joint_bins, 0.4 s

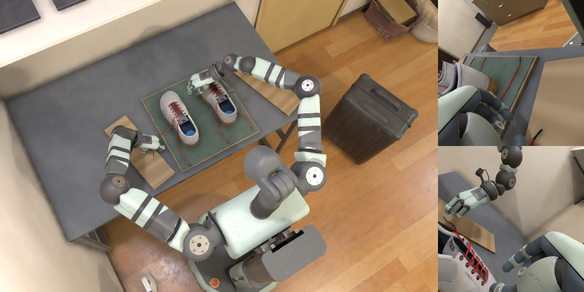R joints 111 35 63 79 18 -38 -89, 585 -69 942, 5 31 -95, 27 91 31, 9, tips 12 24 105, 13 55 105, 6 37 62, -8 33 55. L joints 110 33 46 80 36 -53 -139, 498 173 808, 0 1 -100, 37 93 1, 12, tips 14 -22 91, 15 -57 92, 5 -37 62, -8 -34 56. Torso joints 639. Base. Camera -30 280 2260, 27 -23 -94, -51 -86 6

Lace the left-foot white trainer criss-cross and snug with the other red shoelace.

128 128 128 128 128 128 128 29 128 128 128 128 128 128 128 128 128 128 128 128 125 127 128 126 127 129 128 31 128 127 129 128 130 128 128 128 128 128 128 128 128 128 128 128
